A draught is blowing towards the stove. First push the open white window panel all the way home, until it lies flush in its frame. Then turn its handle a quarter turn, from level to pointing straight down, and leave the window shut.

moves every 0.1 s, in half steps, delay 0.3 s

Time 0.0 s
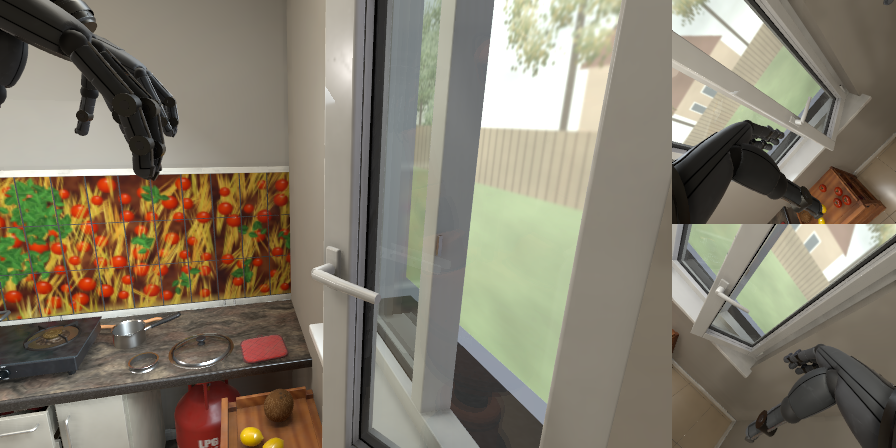C515 R457507312500600501597500525081t513490603i518589604m503590605r489590602e403495243 L434505377499600500403499475080t513510603i518411604m503411605r489410602e347497356

hold
L504508501500500498500
L512522501499502496500
L524544504496504493500
L536564505495504488500
L544578505494506482500
L552586507495508478500
L556586506496508476500
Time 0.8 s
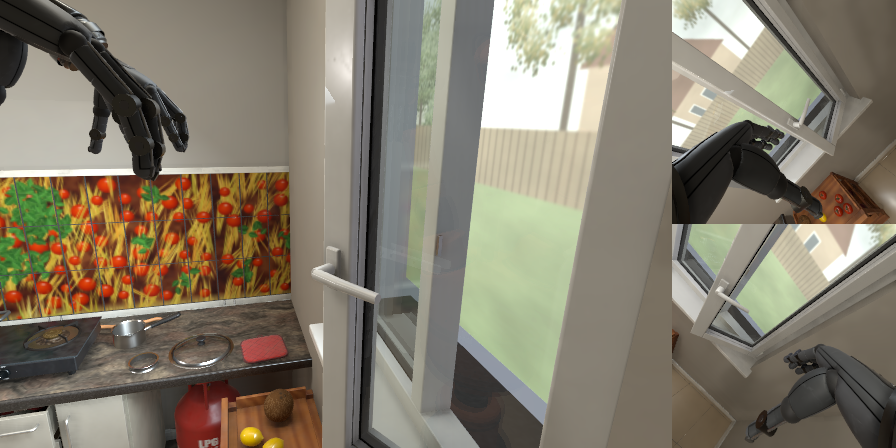C515 R457507312500600501597500525081t513490603i518589604m503590605r489590602e403495243 L438512377504600498403503476080t513510603i518411604m503411605r489410602e346498356

L559582505496508474500
L562576501499508471500
L562570500502506469500
L559558497504502470500
L555548496507496471500
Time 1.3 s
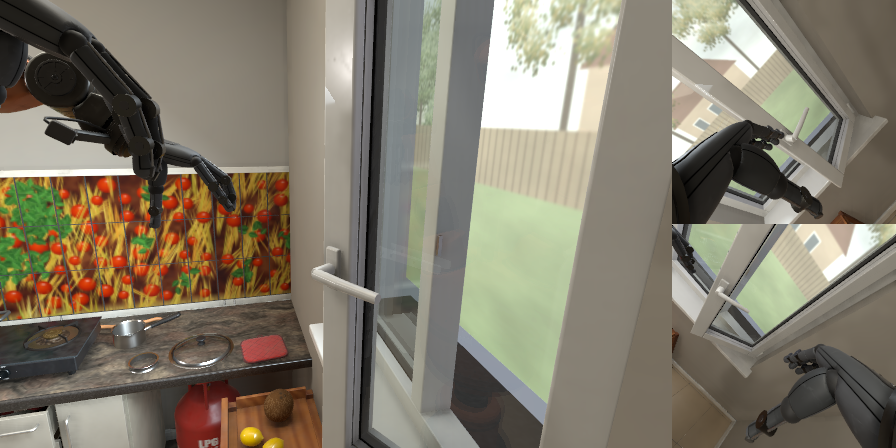C515 R457507312500600501597500525081t513490603i518589604m503590605r489590602e403495243 L455536379527596492405526483080t513510603i518411604m503410605r489410602e346498359

L550538497511490472500
L549530496513486474500
L545522495515482475500
L542518498515478475500
L538514504514476477500
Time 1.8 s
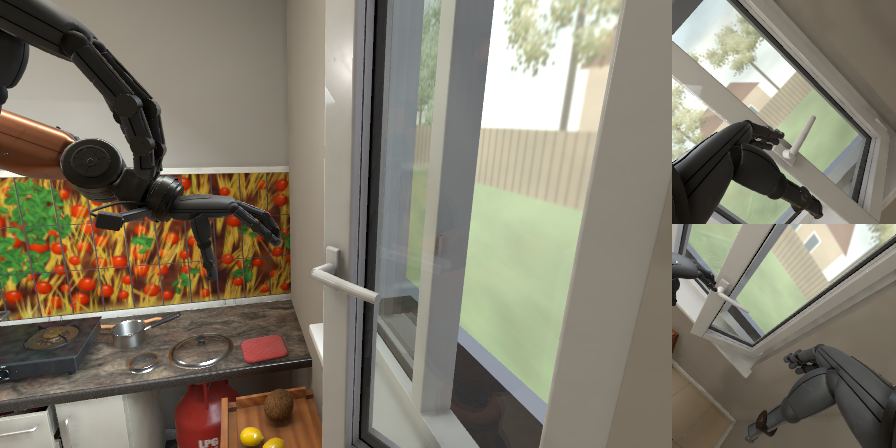C515 R457507312500600501597500525081t513490603i518589604m503590605r489590602e403495243 L471549378551586502416550482080t513510603i518411604m503410605r489410602e355498364

L539510508512474478500
L537508516511476482500
L537506524508480486500
L538502528504488491500
L537500532
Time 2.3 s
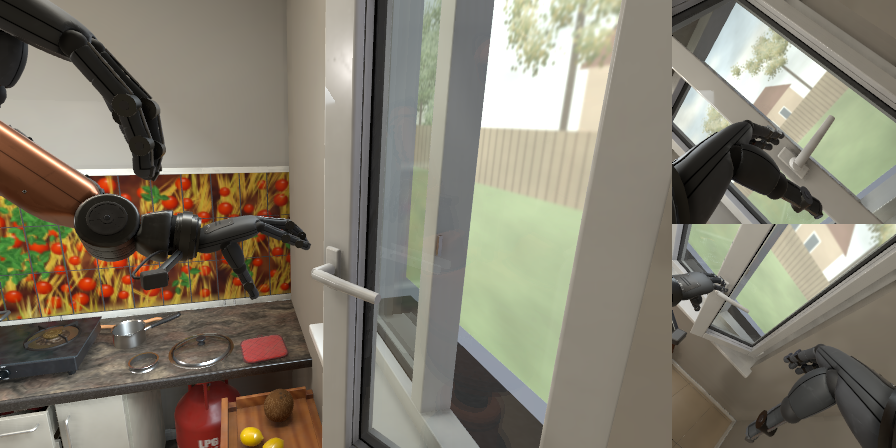C515 R457507312500600501597500525081t513490603i518589604m503590605r489590602e403495243 L482552381564573525432568472080t513510603i518411604m503410605r489410602e370498365

L534500536503500497500
L534502538504502493500
L542504544505504489500
L556508554506508485500
L571512562507510481500
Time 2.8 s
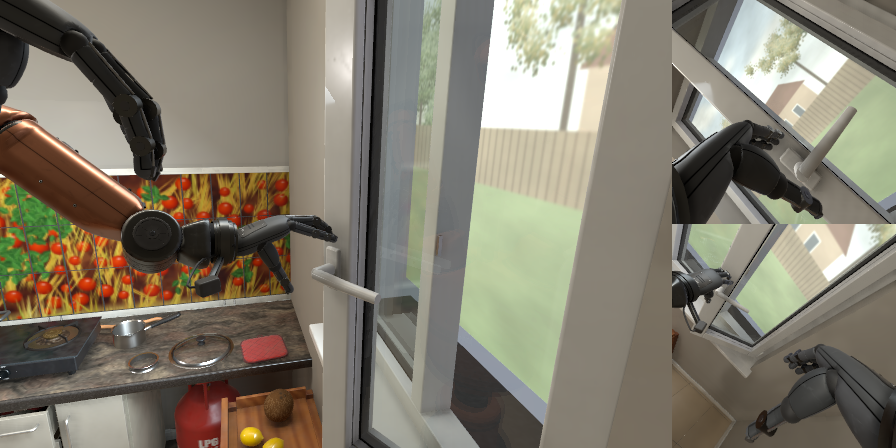C515 R457507312500600501597500525081t513490603i518589604m503590605r489590602e403495243 L492553390567568531438574472080t513510603i518411604m503410605r490411602e381501368

L579512564507510479500r499497499
R503500503 L582512560508508477500r499497499
L581510554508508477500r499497499
L581508548506510477500
L580508541506510477500r500500501
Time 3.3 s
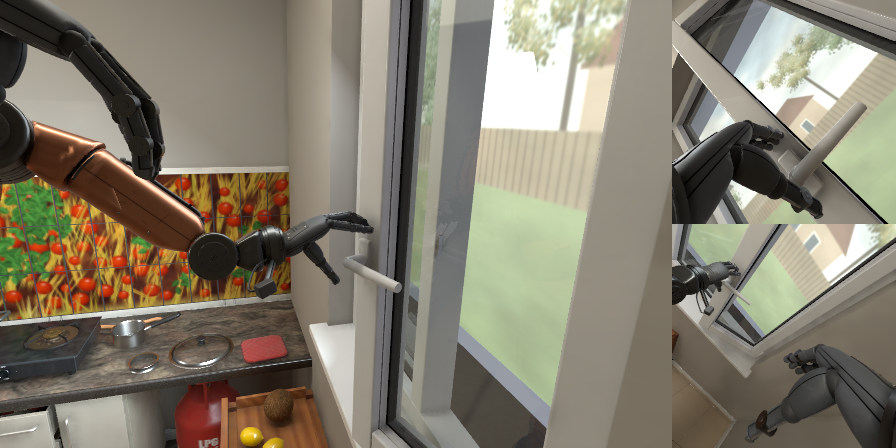C515 R457507312500600501597500525081t513490603i518589604m503590605r489590602e403495243 L509554404579554529449584481080t513510603i518411604m503411605r490411602e395509374

L573508535505508479500r500501501
L563506529504506483500
L551504519503504486500m500499500
L540502514502502490500
L529500509501502494500
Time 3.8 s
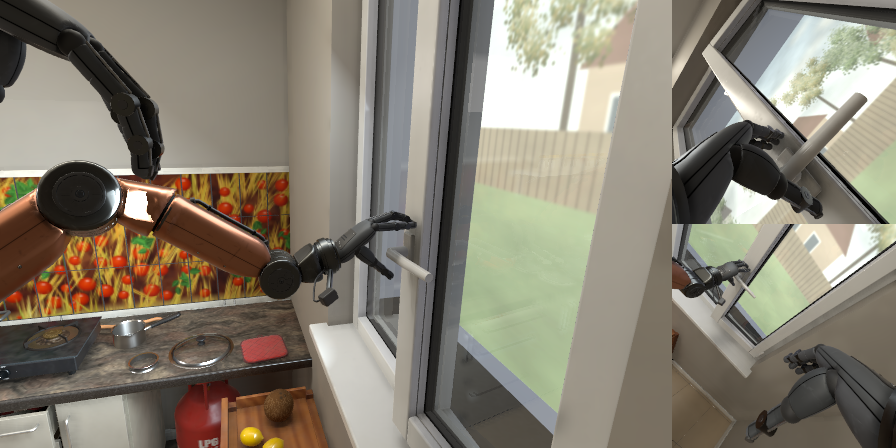C515 R457507312500600501597500525081t513490603i518589604m503590605r489590602e403495243 L533556415591534524467594491080t513510603i518411604m504411605r489409602e417533383

L521498505
L514498503500500498500
hold
L510504502m499496500
hold
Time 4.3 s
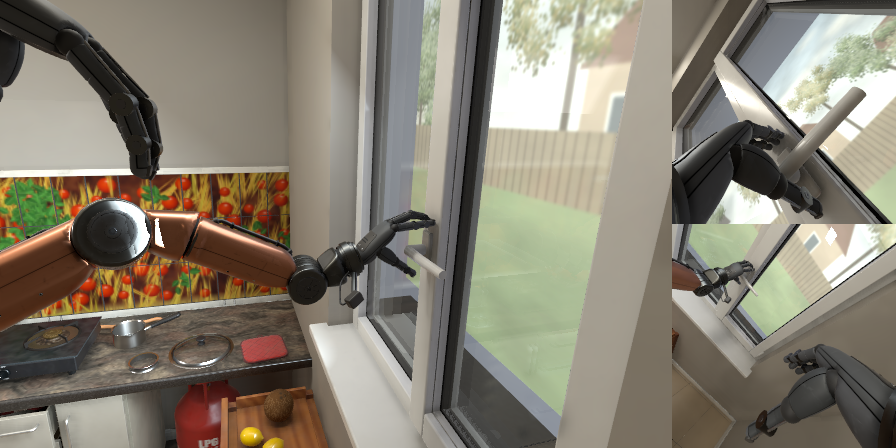C515 R456507312500600501597499525081t513490603i518589604m503590605r489590602e403495243 L540556418593528523472596493080t513510603i518411604m504413605r489409602e423542383

Lm499495500
L505504497500500502500
L498504491500500500500m499494500
L496506476501500496500
L492510459502500490500
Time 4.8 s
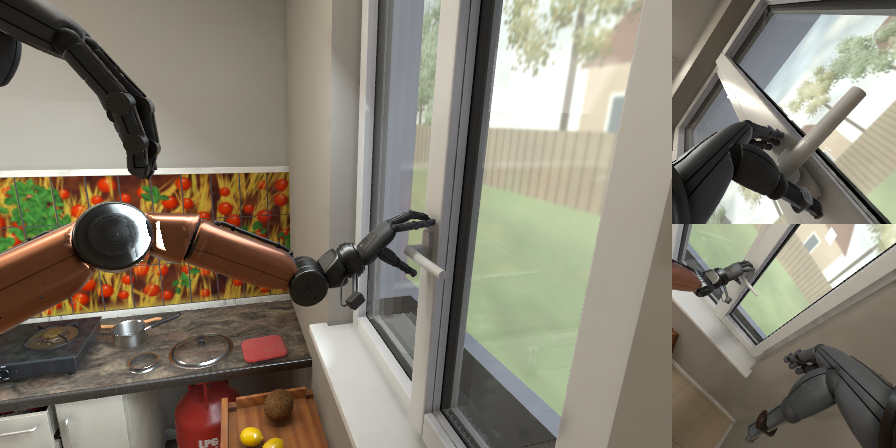C515 R457507312500600501597499525081t513490603i518589604m503590605r489590602e403495243 L540556417593527524473596493080t513510603i518411604m503412605r489409602e424543383

L496514445503500488500m500502500
L505518439503500488500
L515522442503500488500
L520526447503500488500m500501500
L517526457503500488500
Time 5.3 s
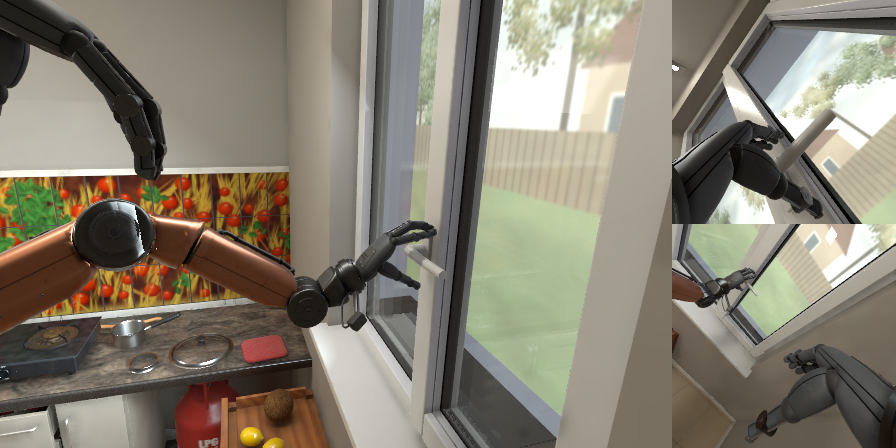C515 R457507312500600501597500525081t513490603i518589604m503590605r489590602e403495243 L540559406595519524482598495080t513510603i518411604m503409605r489409602e425542381

L512526468503500488500
L505526481504500493500
L500530494507500498500
L501538502510500502500
L506550510513500505500i500505502
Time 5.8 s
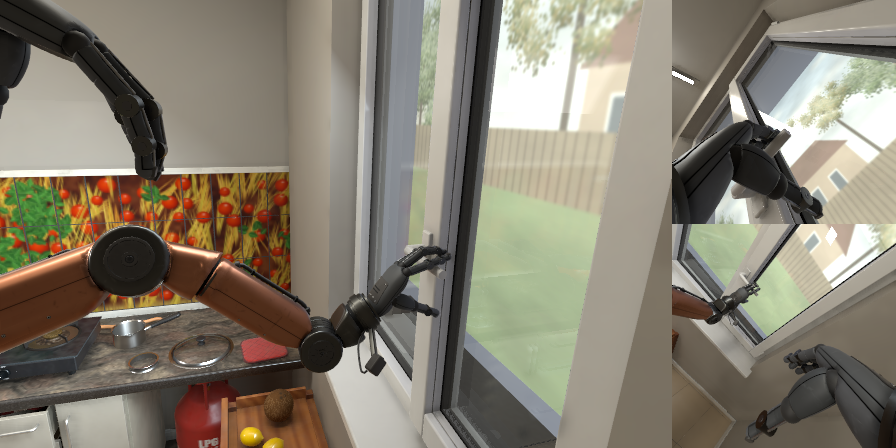C515 R457507312500600501597500525081t513490603i518589604m503590605r489590602e403495243 L544566396597509524491600498080t513510603i518411604m503410605r489409602e431549377

L509560515516500508500i500510504
L511570519520500511500i500516507r501503501
L509578527526500513500i501519509m501503501r501506502
L508576533531500514500i501521509m501505501r501509503
L506572539533500517500i500525510r501510503
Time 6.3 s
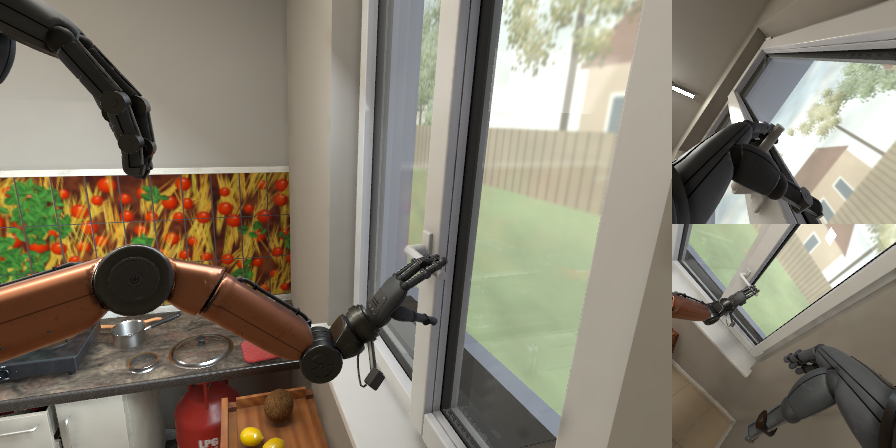C515 R456507311501600501597499525081t513490603i518589604m503590605r489590602e403495242 L543571397596506526491599512080t513511603i517397597m503407604r489403600e433558377

L504568542533498517500i500529511m500505502r501511503
L503566546532496519500i500531510m500504501r501510503
L502562550531494523500i500532509m500503501r501509503
L499558553531492524500i500532509r501509503
L498556557531492523500i500532508r501509503
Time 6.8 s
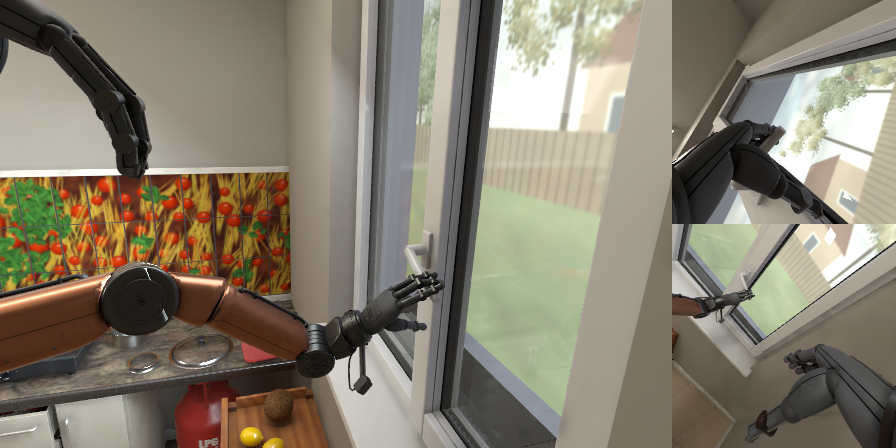C515 R456507310501600501597499525081t513490603i518589604m503590605r489590602e403495242 L542579403596505527484589542080t513511603i518402600m503411605r489408601e433563379

R511502513 L497554561531490523500i500531508r501509502
L494550564531488523500m501500500
L493546566531488523500m500498499
L492542570531488523500
L489536574532486521500r500504501
